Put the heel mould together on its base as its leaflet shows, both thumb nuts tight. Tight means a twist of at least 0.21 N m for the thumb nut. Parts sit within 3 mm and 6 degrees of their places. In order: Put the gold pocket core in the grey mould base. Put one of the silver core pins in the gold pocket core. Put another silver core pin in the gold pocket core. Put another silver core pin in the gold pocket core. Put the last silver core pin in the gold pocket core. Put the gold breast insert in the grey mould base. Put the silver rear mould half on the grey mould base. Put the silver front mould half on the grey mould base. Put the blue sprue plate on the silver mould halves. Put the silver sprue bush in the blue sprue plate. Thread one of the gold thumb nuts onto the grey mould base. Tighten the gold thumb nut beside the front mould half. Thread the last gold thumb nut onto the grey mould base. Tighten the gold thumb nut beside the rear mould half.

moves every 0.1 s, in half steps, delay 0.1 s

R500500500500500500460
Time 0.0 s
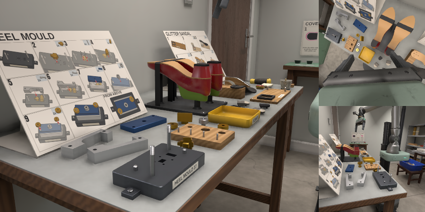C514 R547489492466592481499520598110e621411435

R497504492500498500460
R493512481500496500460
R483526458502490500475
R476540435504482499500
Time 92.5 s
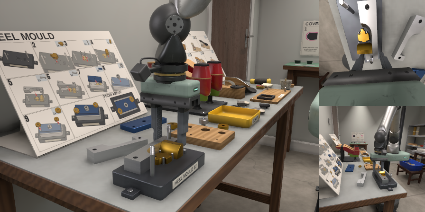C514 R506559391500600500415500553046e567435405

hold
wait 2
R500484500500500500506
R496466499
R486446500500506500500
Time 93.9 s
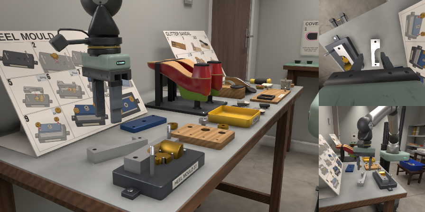C514 R471548393500600500438500578052e552451404

R484524500500504500500
R496512501
R500506502500500502500
hold
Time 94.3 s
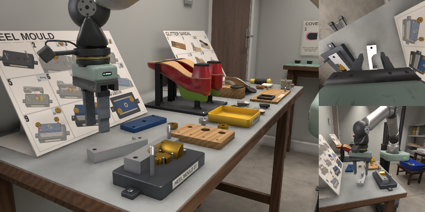C514 R469551393500600500439500579052e550454404

hold
hold
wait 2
R500516498
R500534498
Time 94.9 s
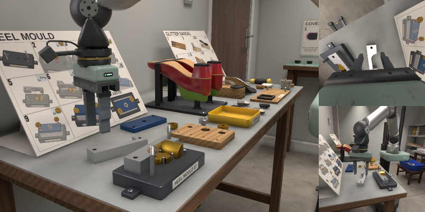C514 R469552393500600500439500579052e550454404

R500546500
R500546500
R500536500
R500522500
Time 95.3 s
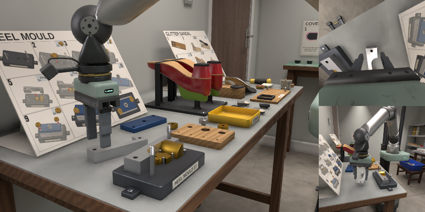C514 R469561393500600500439500579052e547459403

R500510500
hold
hold
hold
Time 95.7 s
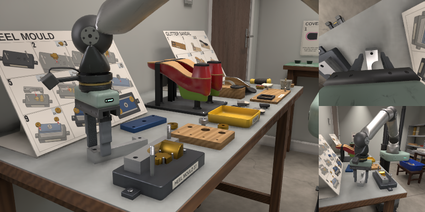C514 R469563393500600500439500579052e547459403

R500500500500500500460
R500500500500500500460
R500500500500500500460
R500500500500500500490
R500500500500500500490
R500500500500500500490
R500492500
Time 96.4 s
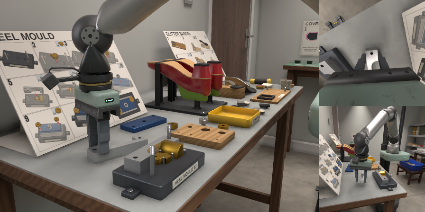C514 R469563393500600500439500579035e547459403

R500480500
R505458495500498500500
R514432486500492498500
R532424471502486498500
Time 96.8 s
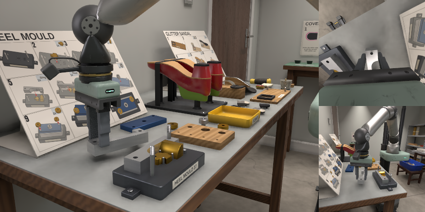C514 R470554392500600500437500577035e550454403

R549434452502480500500
R565448437500476500500e551444488
R573460432500474498500
R574468430500476498500
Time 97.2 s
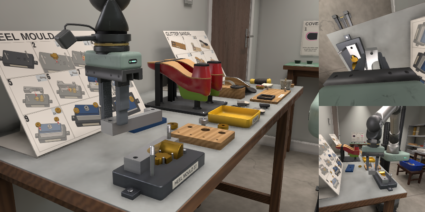C514 R483543379500600500424500565036e561442400

R574474428500480500500
R565482437500484500500
R550496454502490498500
R528508471502494498500
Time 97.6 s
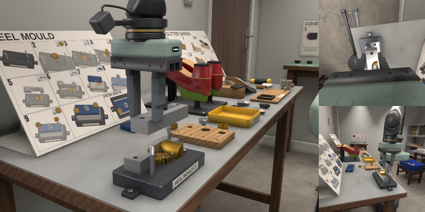C514 R497539366500600500417500555036e570436395

R512514488
R504512497
hold
R500500500
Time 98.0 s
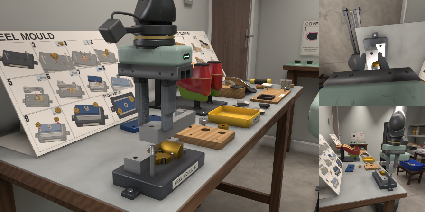C514 R499542364500600500416500554036e570436394

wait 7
R500502500
R500506500
R500510500
R500510500
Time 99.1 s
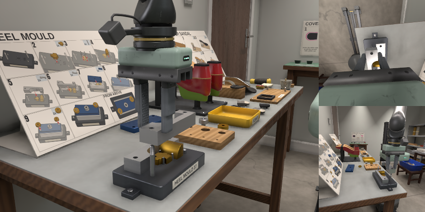C514 R499543364500600500416500554036e570437394

R500510500
R502510500500500502500
R502510502501500504500
R502508502501502504500
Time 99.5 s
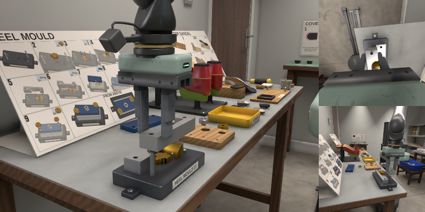C514 R499545364499600500416499554036e570437393

R502508500
R502508500
R500508500500500500500
R500506500
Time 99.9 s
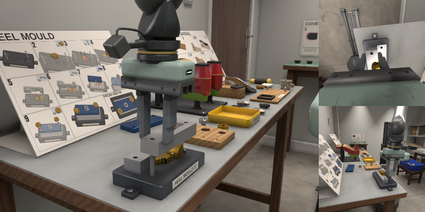C514 R499547364497600500417498555036e570438393

R502506502
R502506502500500498500
R500508500501500496500
R500508500
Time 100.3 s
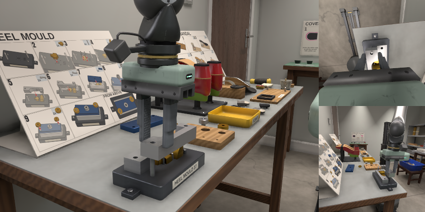C514 R499549364498600500417498555036e569439393

R500508500501500496500
R502506500
R502506500e493502505
R502506500
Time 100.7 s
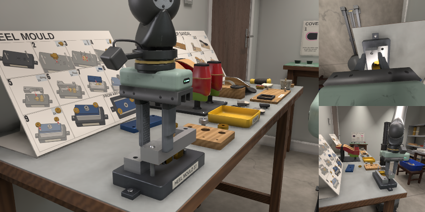C514 R499551364500600500417500555036e567440393

R500508500
R500508500
R500506500500498500500
R500506500
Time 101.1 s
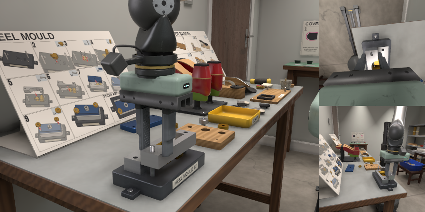C514 R499552364500600500416500555036e566441393

R498508500
R498510500
R500508500
R500508500498500500500
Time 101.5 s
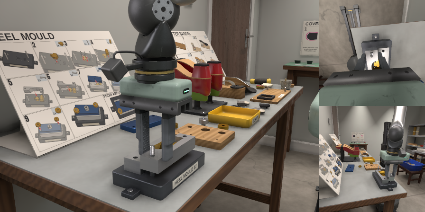C514 R499555364500600500416500554036e565442392

R500508500
hold
hold
R500502500500500500510
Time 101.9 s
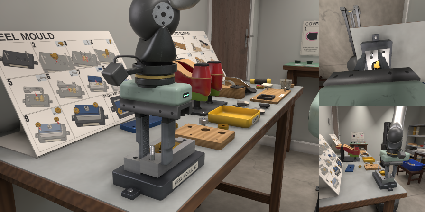C514 R499556364500600499416500554036e565442392

R500500500
hold
hold
hold
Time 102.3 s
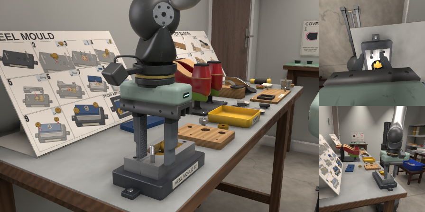C514 R499556364500600499416500554045e565442392

hold
R500486502
R501472506
R500456524498500502500
R499450549495502505500
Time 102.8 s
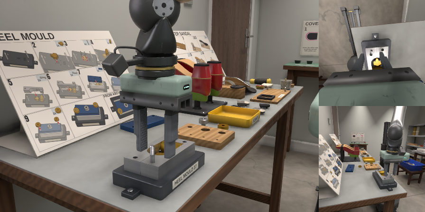C514 R499550366499600499416500554046e567438395

R498462577493504505500
R497482600491504505500
R497494610489504506500
R497496612487506508500
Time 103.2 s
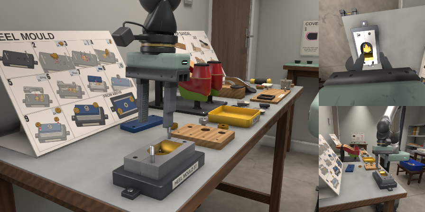C514 R498545387494599492418500557046e571431408

R496498608487506510500
R497500610487506510500e508484580
R497500610485506510500
R495498612485508510500
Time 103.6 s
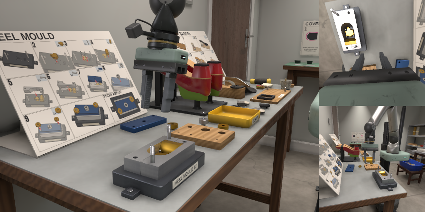C514 R498545411486597482421500561046e573427425

R496498608485508510500
R496498608485506510500
R497498612487506510500
R495502610489506510500
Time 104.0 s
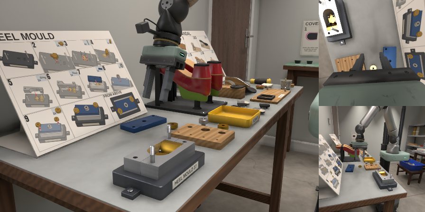C514 R497544436477593473424500565046e575427441

R491512599491504509500
R491524584493504507500e490524566
R486538553495502505500
R481548523496502503500
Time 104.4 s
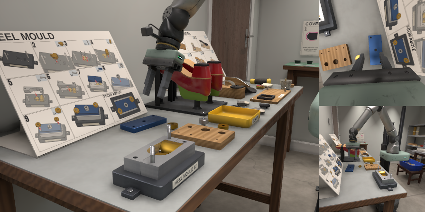C514 R495549454471590468426500567046e573432455

R484540502498502502500
R491524495
R497510496
hold
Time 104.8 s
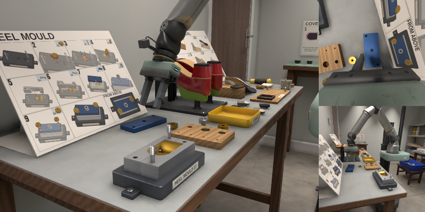C514 R492555454470590468426500568046e569436458

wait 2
R500502500
hold
R500500500
hold
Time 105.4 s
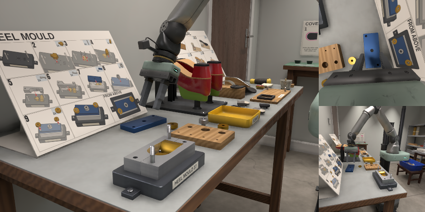C514 R492556454470590468426500568046e569436458

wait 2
R498506498500500500530
R495512497
R493520493
R490526489
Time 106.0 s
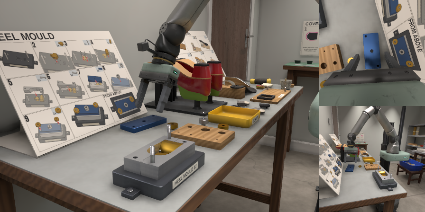C514 R492558453470590468426500568076e567437458

R488534486
R488538486
R490528489
R493518495
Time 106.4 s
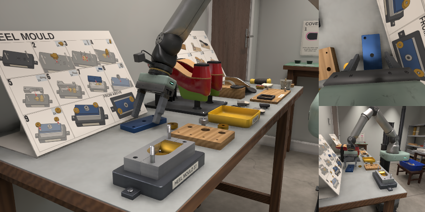C514 R489565450470590468426500568076e562442459

hold
hold
hold
R500500500
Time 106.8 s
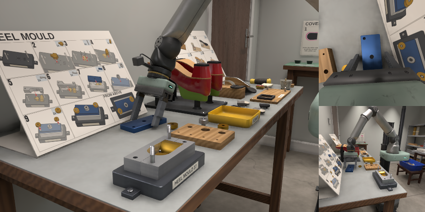C514 R489566450470590468426500568076e562443460

R500500500500500500460
R500500500500500500460
R500500500500500500460
R500500500500500500490
R500498500500500500490
R500486498500500500490
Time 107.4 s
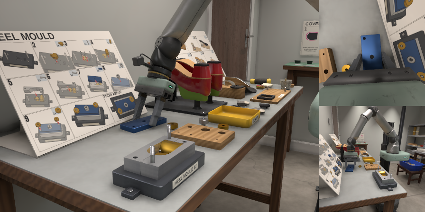C514 R489566450470590468426500568058e562443460

R501472492
R507458465500498500500
R512450433500496500500
R515454411500494500500
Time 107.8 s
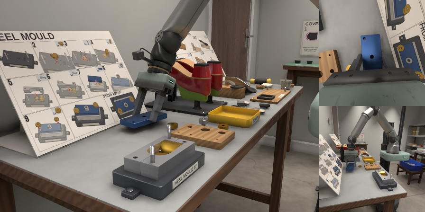C514 R490560444470590467426500567058e566437453

R517464398498494500500
R518470392498492500500
R520470392500492500500e517476453
R520470392500492500500e519478451
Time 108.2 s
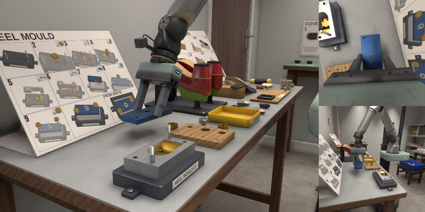C514 R493552422472589465422500563058e570430442

R520470392500490500500e518482449
R518468392500490500500
R518470394498492500500
R518472396498492500500
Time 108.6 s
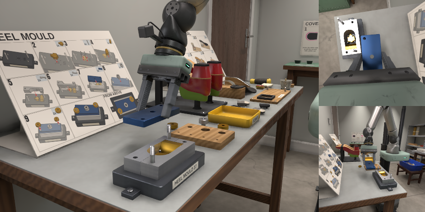C514 R497545398474590464418500558058e574426430

R517478402500494500500
R514488421500496500500
R509502442
R503510469
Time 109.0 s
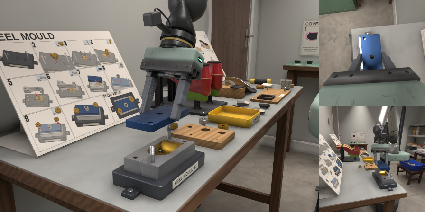C514 R501542378476589463416500554058e575426421

R500512490
R500508502
hold
hold
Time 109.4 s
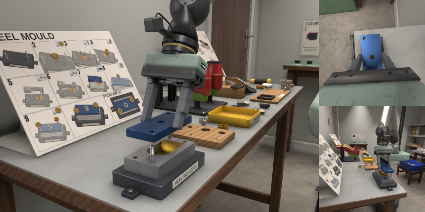C514 R501545376476589462416500554058e574427421

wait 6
R500500500
R500504500
R500506500
R500506500
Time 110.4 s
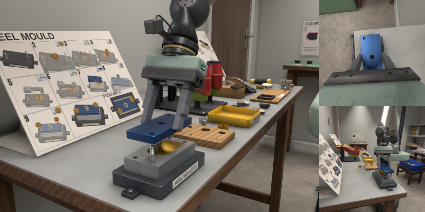C514 R501546376476589462416500554058e573427421

R500506500
R500506500
R500506502
R500508502498500500500
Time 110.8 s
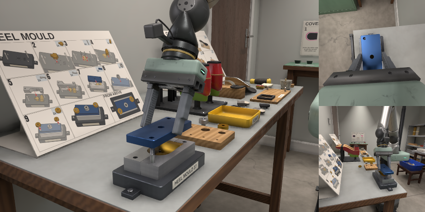C514 R501547376476589462416500554058e572428421

R500508502496500501500
R500510502496500499500
R500508502
R500508502
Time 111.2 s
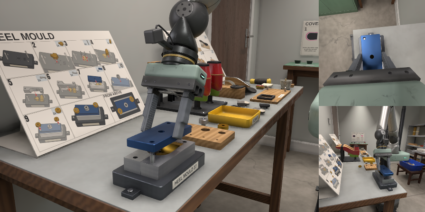C514 R501550376476589460416502554058e569429423

R500506502
R500506502
R500506502
R500508500502500502500
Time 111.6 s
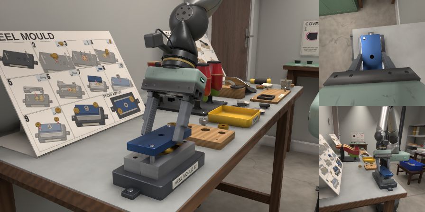C514 R501551376476588460416502554058e568430424

R500508500504500501500
R500506500
R500508500502500500500
R500508500
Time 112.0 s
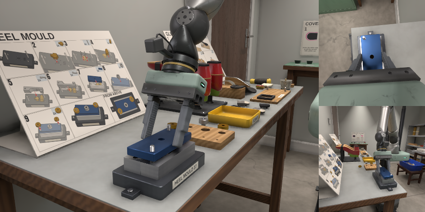C514 R501553376476589462416500554058e567431422

R500506500
R500502500
hold
hold
